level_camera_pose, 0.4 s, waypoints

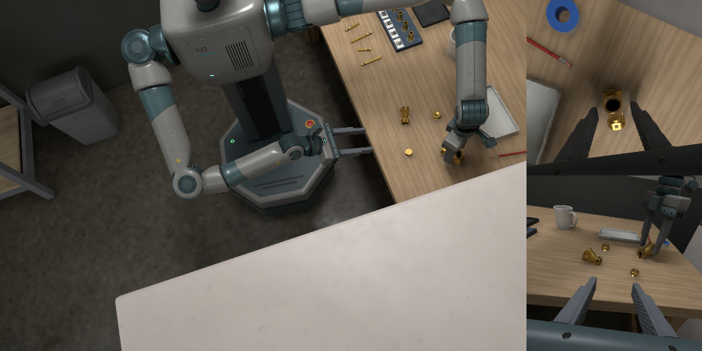R 55 1378 676, 89 41 21, 22 0 -97, 62. L 330 1405 620, 0 100 0, -70 0 -72, 58. Camera 1446, -19 91 38, 98 20 0
R514844419589541521522500403062 L582851405500600500430500428058

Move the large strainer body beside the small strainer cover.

L583854405500600500430500428018
